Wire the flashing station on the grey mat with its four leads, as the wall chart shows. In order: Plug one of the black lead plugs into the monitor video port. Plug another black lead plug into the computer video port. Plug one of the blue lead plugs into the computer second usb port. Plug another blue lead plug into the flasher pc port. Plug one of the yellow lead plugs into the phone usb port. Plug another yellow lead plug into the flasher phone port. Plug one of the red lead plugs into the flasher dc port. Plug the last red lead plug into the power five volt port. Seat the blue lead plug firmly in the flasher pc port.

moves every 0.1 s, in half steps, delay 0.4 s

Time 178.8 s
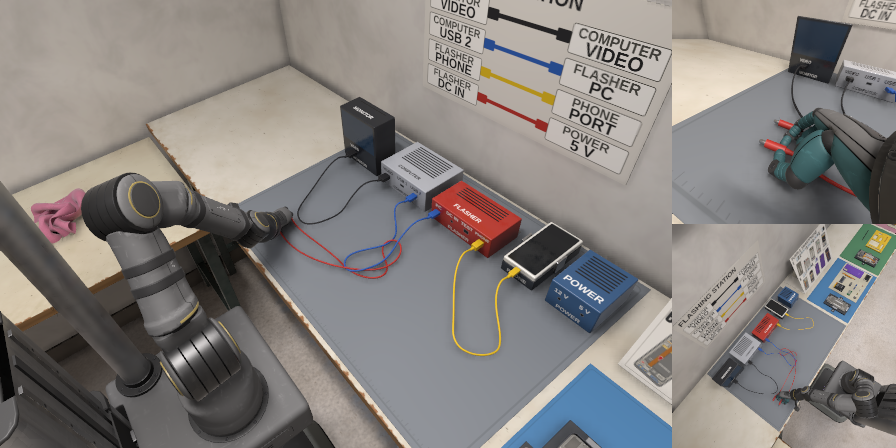C545 R438702454464582545578500562001t516529590i516547591m506538553e407608372

R603412450500574500500t501509496i502490494m500500499
R629426439500586500500t501510495i502489493
R650446432500586500500t501512494i502488492
R662462429500584500500t502514492i503487491
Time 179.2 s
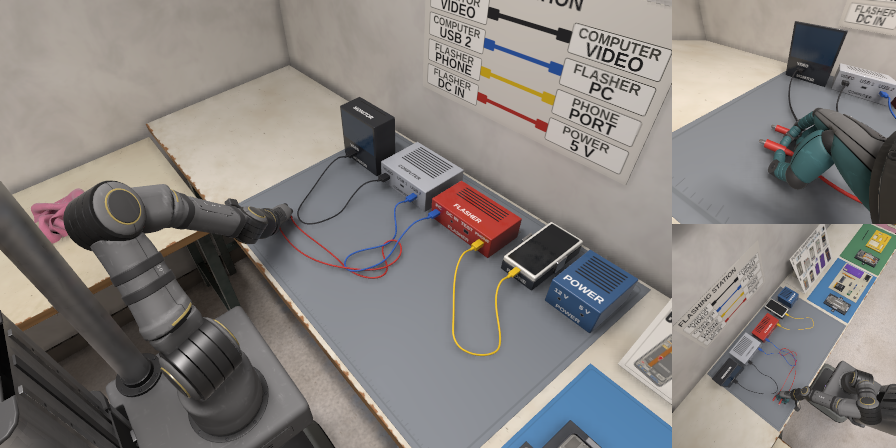C545 R440697454466582546580499560001t515529590i516547591m506538553e402608368

R668478429500580500500t502515492i503485490
R673490432500578500500t502515491
R674502434500578500500
R674512435500578500500
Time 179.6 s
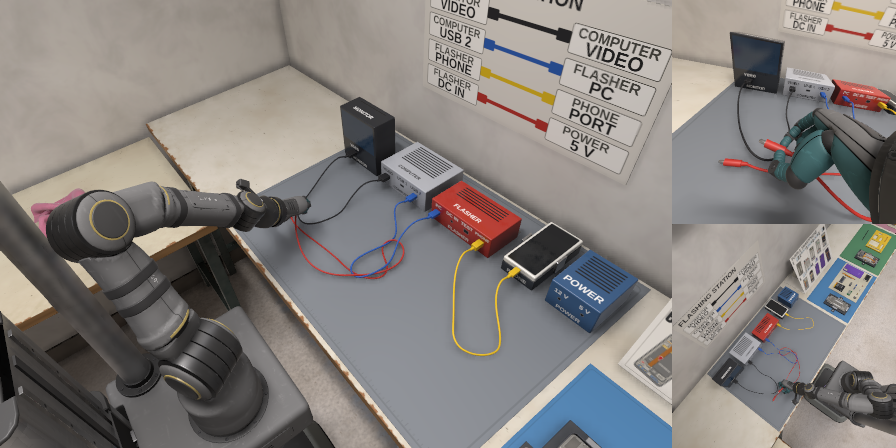C545 R457686446486582555597500525001t515529590i516546591m506538552e403604359

R676520439498580501500
R677528443498582501500e566552614
R672536453498586501500e581568620
R661546464500590500500e591586618
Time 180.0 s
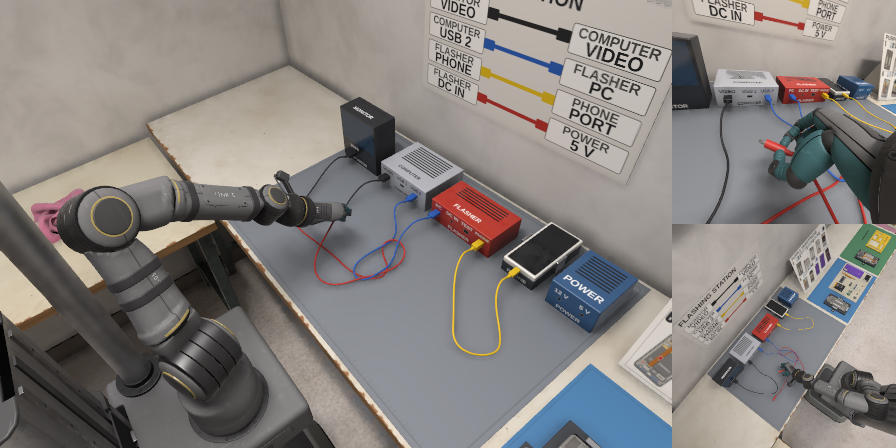C545 R479683437506582557600500490001t515529590i516546592m506538552e404606365

R634550477500580500500
R603550491500562500500
R568538499500538500500
R537524502500520500500
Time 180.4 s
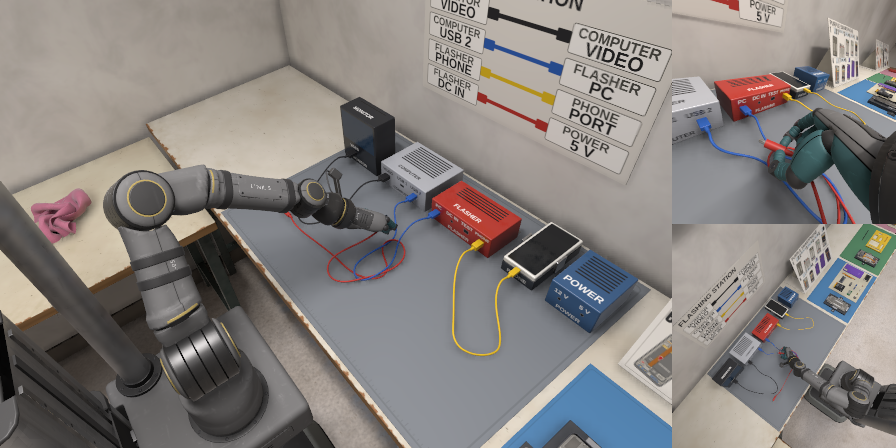C545 R509686427530583548585500447001t515529590i516546592m506538552e412612381

hold
Rt502515492
Rt501510495i502489493
Rt501506497i501493495
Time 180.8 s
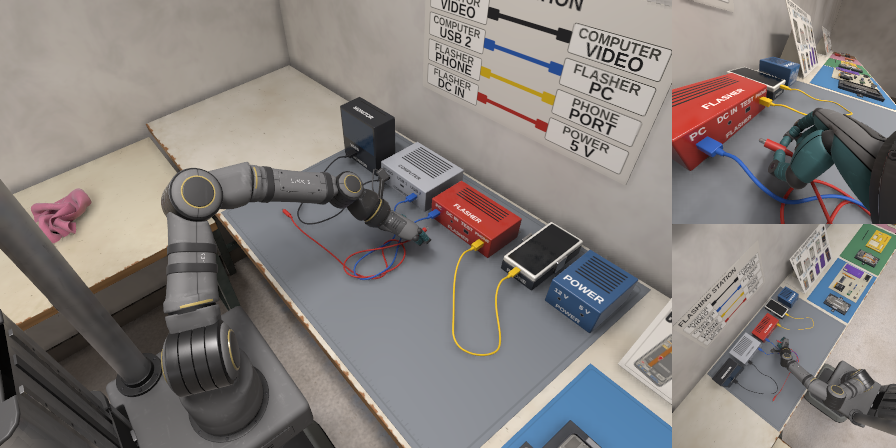C545 R527692424545583533560499420001t515529590i516546592m506538552e425625394

hold
hold
hold
R520500508498502505500
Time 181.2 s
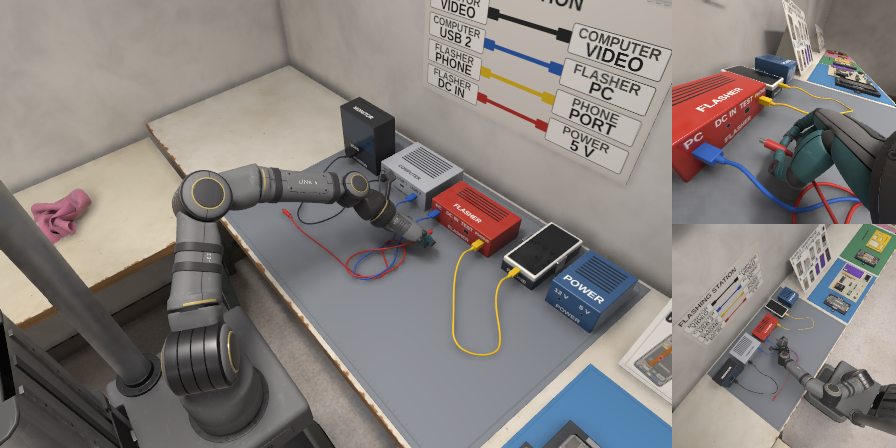C545 R529694424547582532557499418001t515529590i516546592m506538552e426627396

R536502519493504511500
R549504525491504516500
R550504527491504516500
R542502523t501508496i502492495
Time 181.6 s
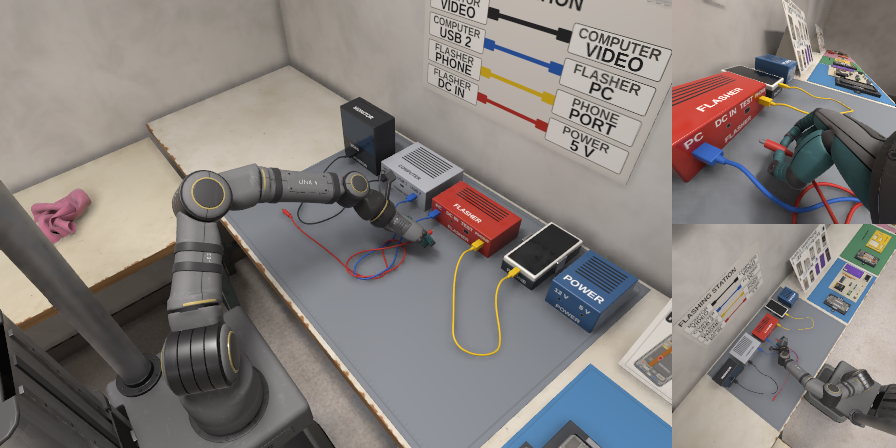C545 R529694424547582532557499418001t516528590i516546591m506538552e426627396

R535500519t501510496i502490494m500500501
Rt501512495i502488493
R513500506501500502500t501514493i501487491
Rt501509496i501490494
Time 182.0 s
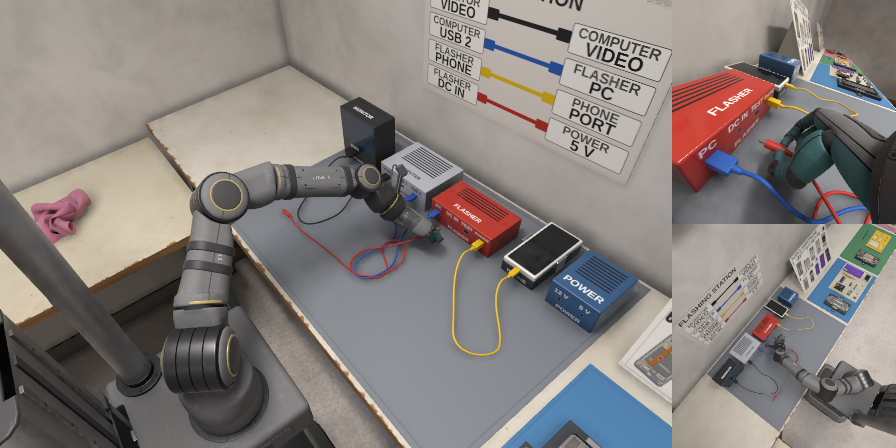C545 R535694427542586528555500417001t516528590i516546591m506538552e435630397

Rt501506497i501493496m500500499
hold
hold
Rt501507497
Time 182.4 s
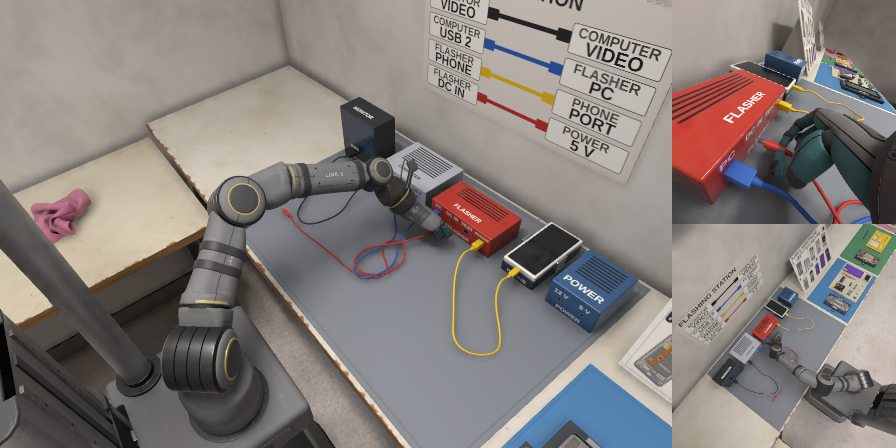C545 R539694430540588526555500416001t515529590i516546591m506538553e440633397

hold
hold
R503496503498504501500
R506494506496508501500
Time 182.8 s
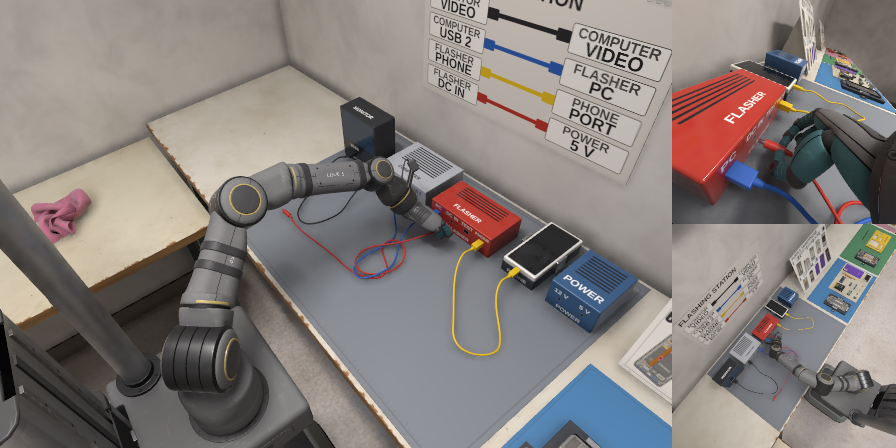C545 R539694430540588526555500416001t516528590i517546592m506538552e440633397

hold
R506496504e509518507
R504500501
hold
R504500499
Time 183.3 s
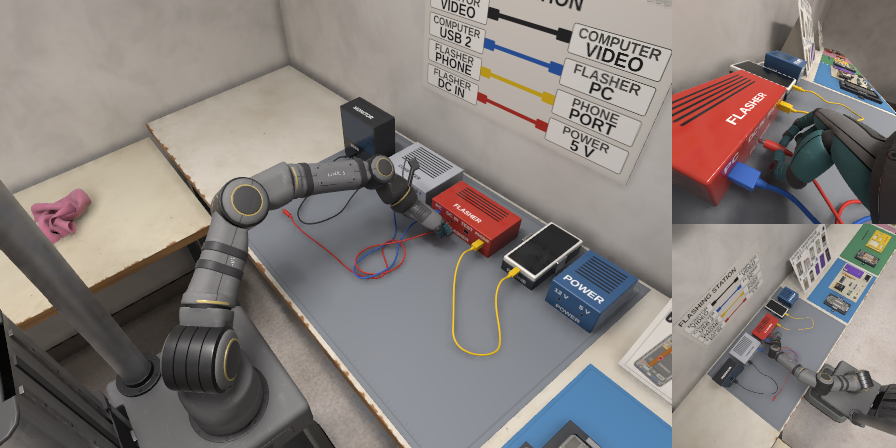C545 R539694430540588525554500416001t516528590i517546592m506538552e441634398

R504500499
R504502499
R504502499
hold
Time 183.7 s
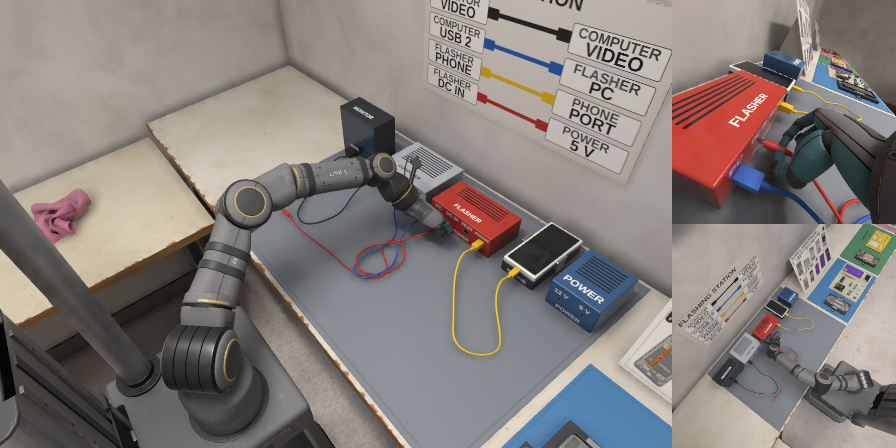C545 R540694431540589523552499414001t516528590i517546592m506538552e442636398

R504498501
R505498502
R506498504
Rt502508497i501492495m500500501
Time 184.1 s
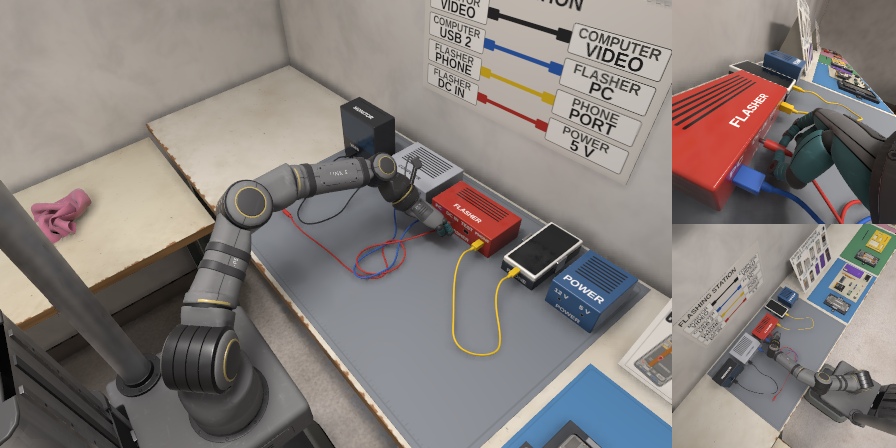C545 R540694431540588523552499414001t516528590i517546592m506538552e442637398

Rt502509496i501490494
Rt503511495i501488492
Rt503513494i501487491
Rt503514493i503487491
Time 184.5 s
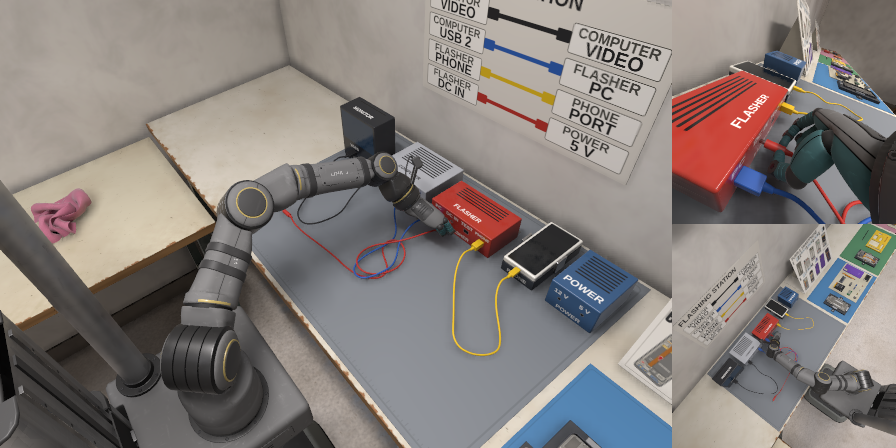C545 R540694431540588523552499414001t516528590i517546592m506538552e443637398

Rt503516492i504486490
hold
hold
Rt503517491i504485489
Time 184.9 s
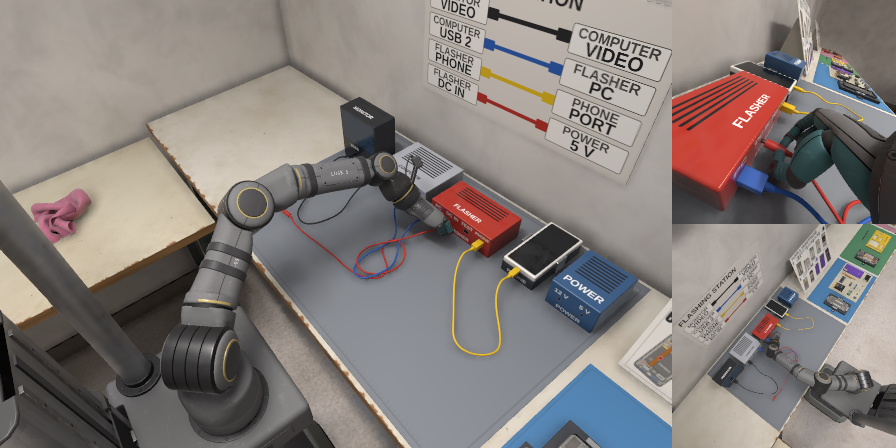C545 R540694431540588523552499414001t516528590i516546591m506538553e443637398

hold
R506498500
R508498504
R510500505
R511500507
R513500506
R513500508
R513500508
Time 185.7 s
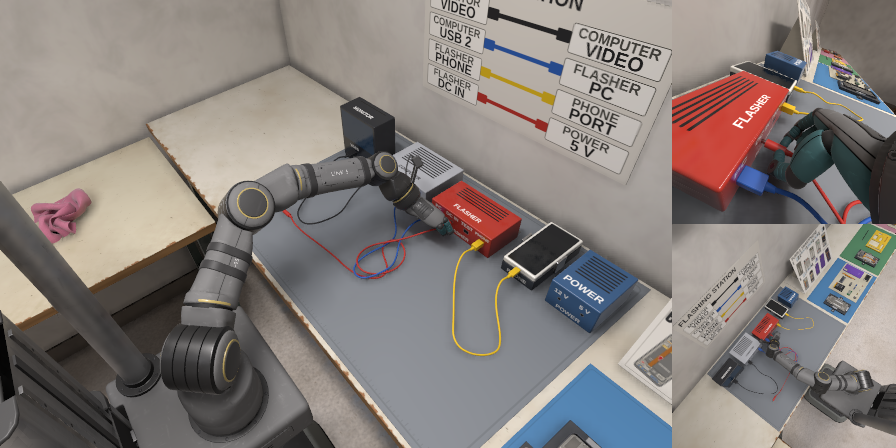C545 R541694432540589523552499414001t516529590i516546591m506538553e443637398

R514500510501500502500
R514500510
R515500512
R512502510500500500500
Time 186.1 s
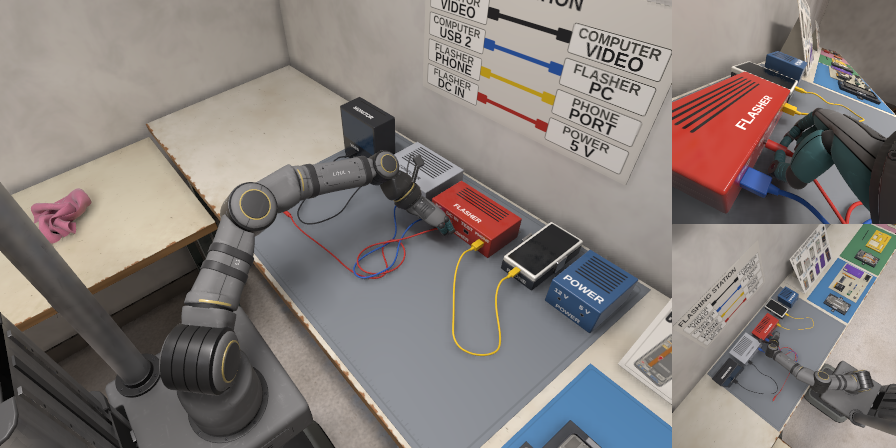C545 R541694432540589523552499414001t515529590i516546591m506538553e444638398

hold
hold
hold
hold
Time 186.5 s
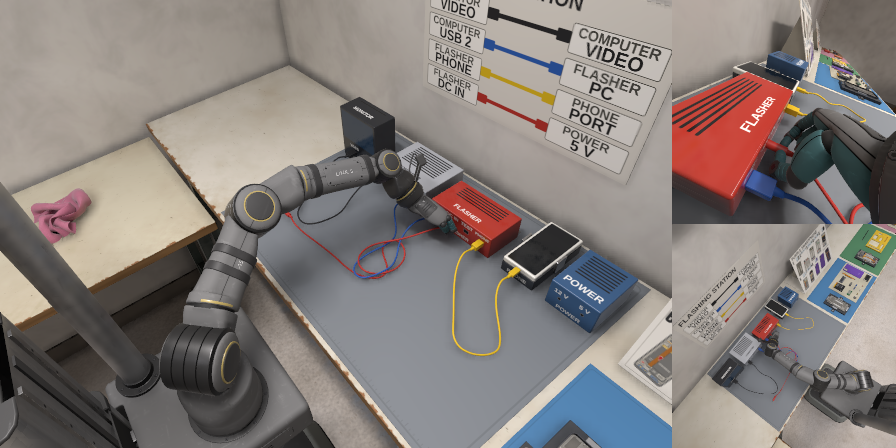C545 R542694433540589523551499414001t514529590i516546591m506538553e446639398

R503498501
R497498497
R496498495
hold
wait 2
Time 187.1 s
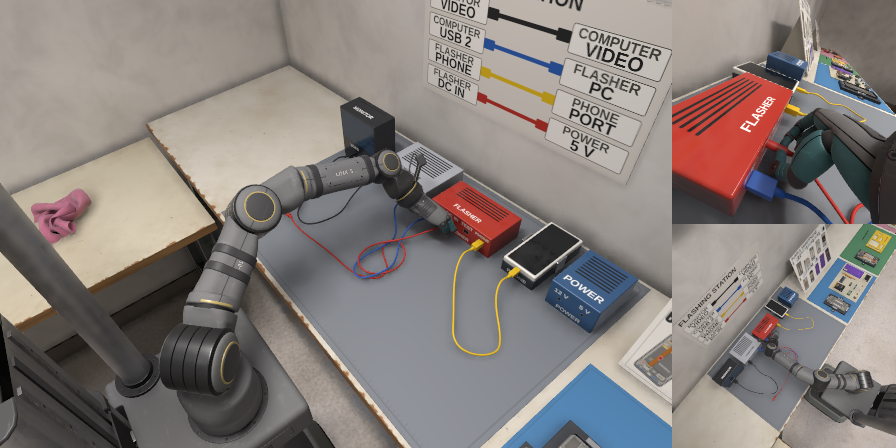C545 R542694433540589523551499414001t514529590i516546591m506538553e446640399

hold
Rt503513494i503487492
Rt501504498i501495497
Rt500499500i500501500
Rt500499500
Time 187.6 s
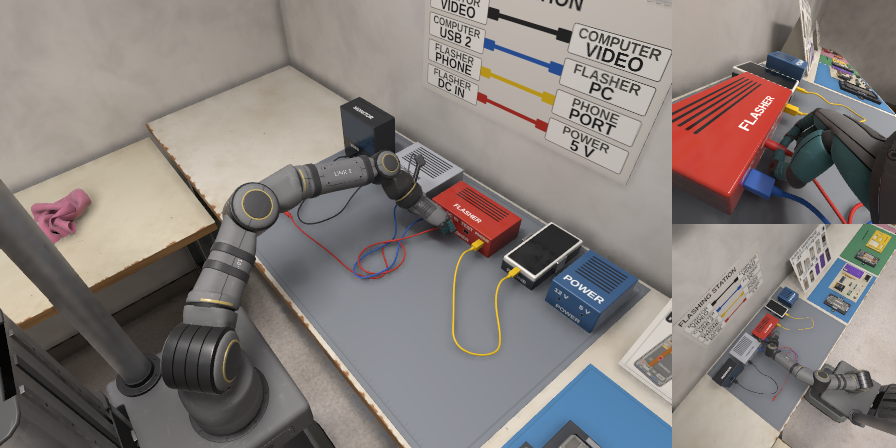C545 R542694432540589523552499414001t516529591i516546591m506538553e445639399

Rt500498500i500502500
Rt500498500i500502500
Rt500494501i499507500m500500501
Rt499493500i499507500m500499504
Rt498492500m500498506
Rt498493500m500499506
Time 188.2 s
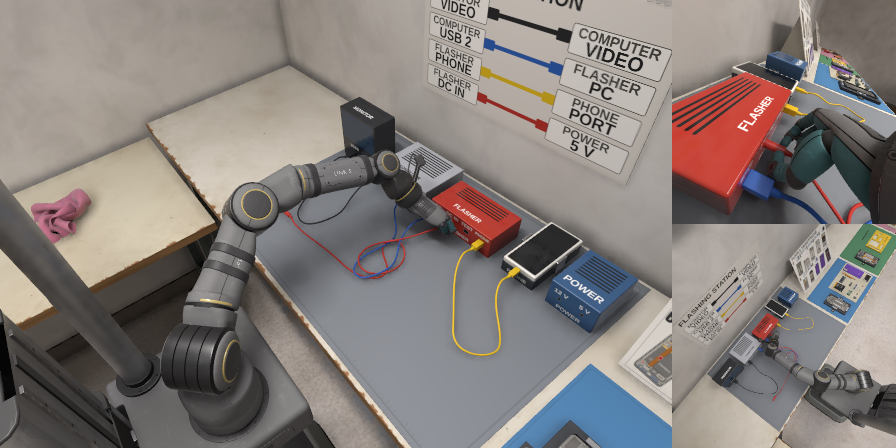C545 R542694432540589523551499414003t516527591i515548592m506538553e445638398

Rm500500505
hold
R494496502m500500502
R480472499500498500500t499496501
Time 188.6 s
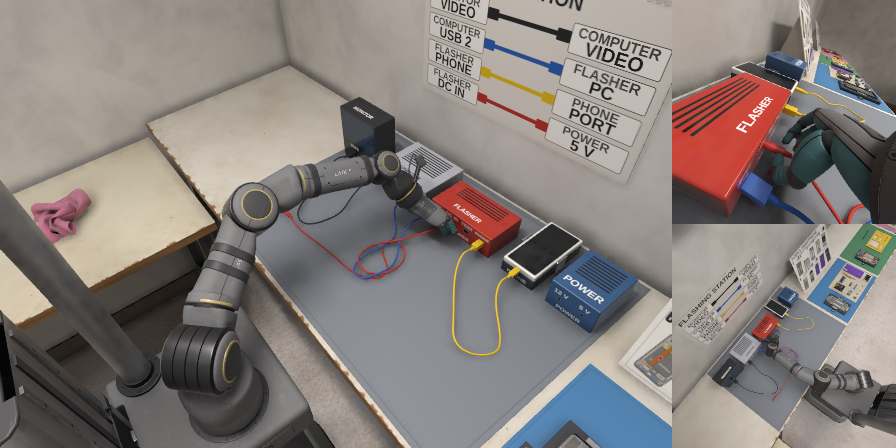C545 R542694432540589523551499414010t515523590i515555592m506537557e445638398

R460442495500490500500
R427414497501468497500
R396402495503444497500t500501500
R365408504504424494500t501505500e372358403
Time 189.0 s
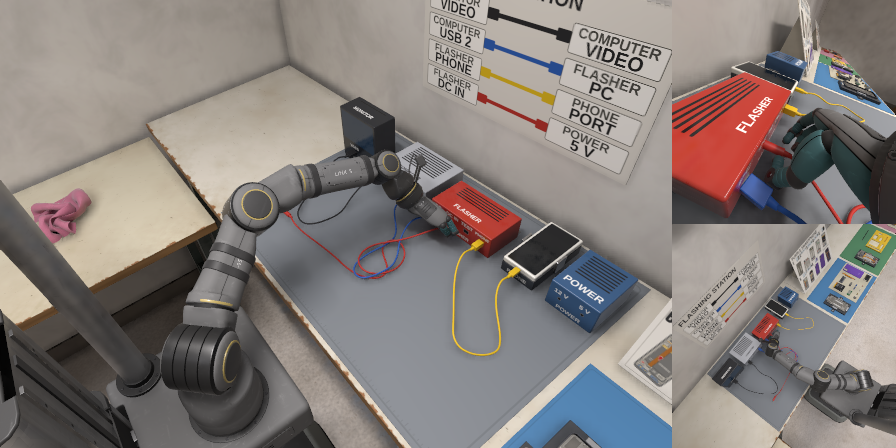C545 R542694432540589523551499414012t514521590i514556592m506537562e445638398

R345424511505414496500
R329446521503412497500
R323464527504414499500
R321482534504416501500
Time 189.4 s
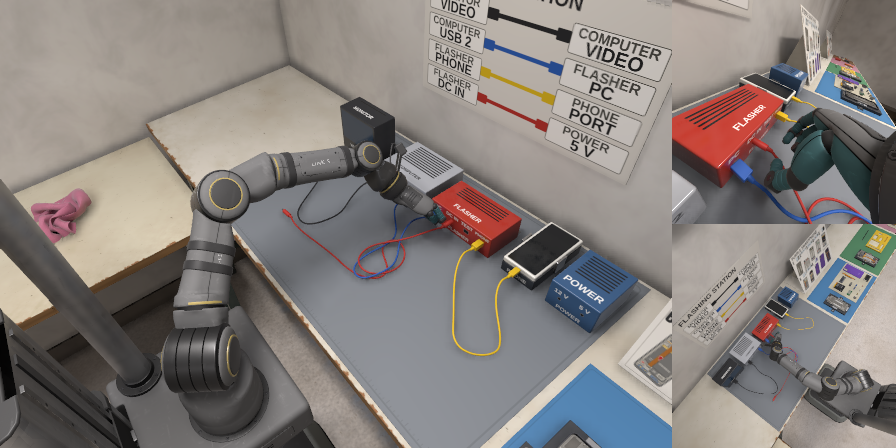C545 R531682432537588531565499424015t513519591i514556592m506536562e434628395

R321494539504418501500
R323506544504418501500
R324516548504418501500
R329530551505414502500
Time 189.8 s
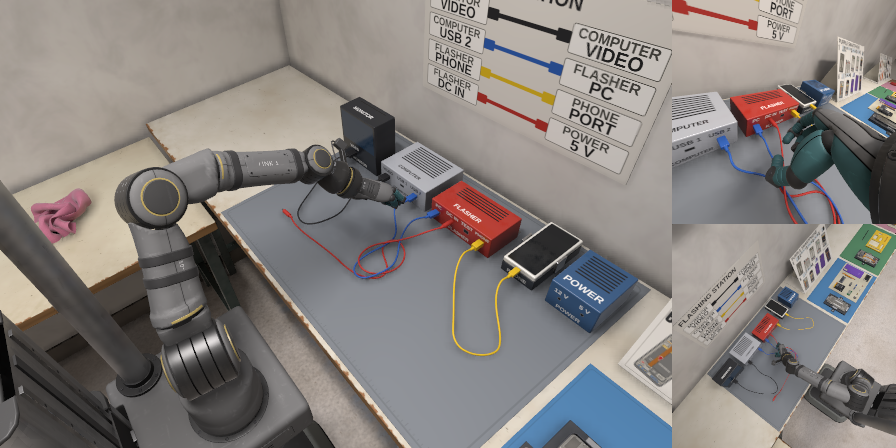C545 R506673436522586546592499460011t514523591i514556592m506536562e417609377

R337544550505412502500
R361554545506414504500
R387560540506418504500
R415560535506428504500e559498528
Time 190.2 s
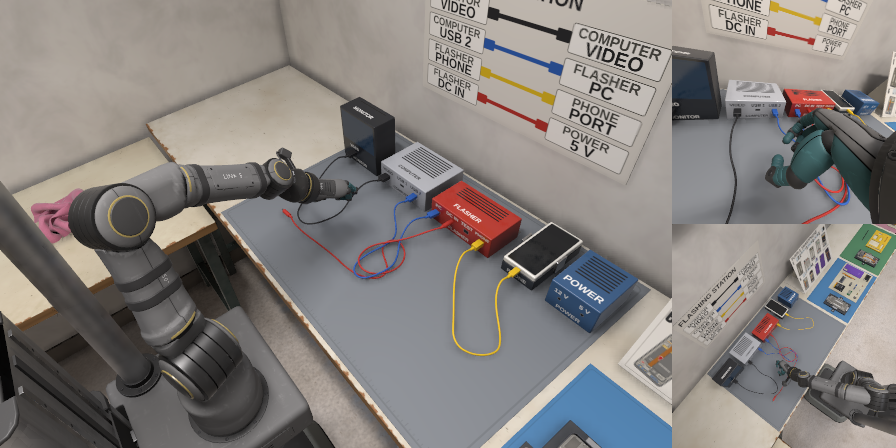C545 R479674443500585553600499501011t514523591i514556592m506536562e411602360

R440558528506444504500e533508544
R458550519504462505500e504514547
R476538511501478504500
hold
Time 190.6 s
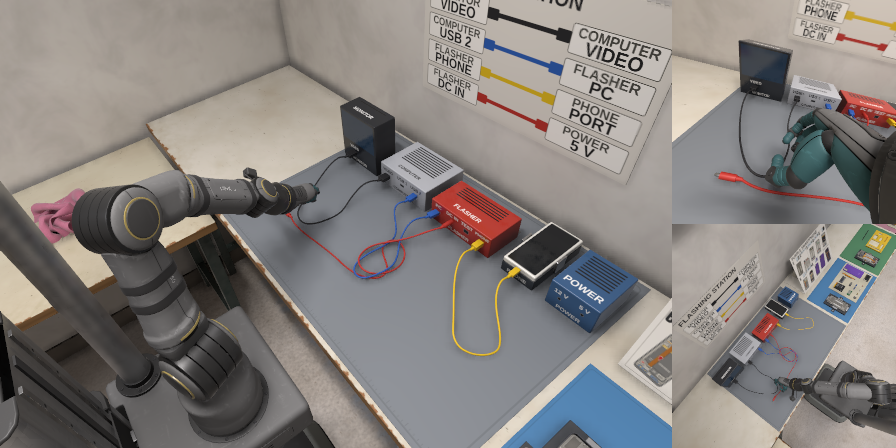C545 R457683451476584549590500544011t514523591i514556592m506536562e416599356

hold
hold
hold
hold
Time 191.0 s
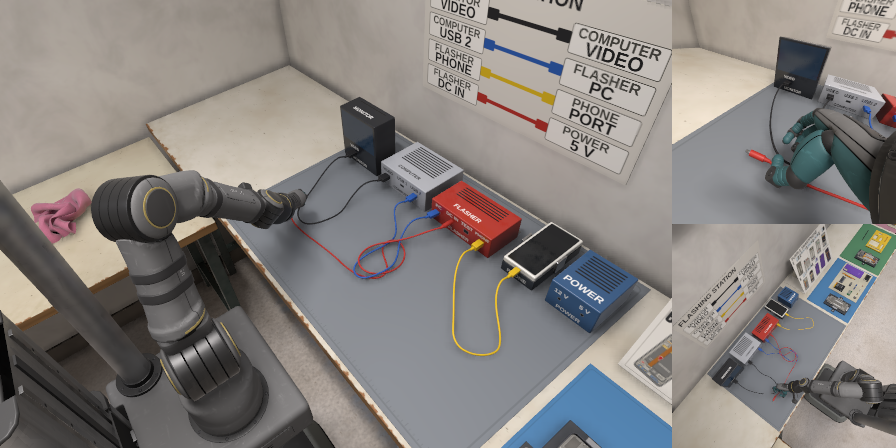C545 R450689454466582545579499561011t514523591i514556592m506536562e419601362

hold
R499504509
R494510519
R489524527
R486536533
R489548527
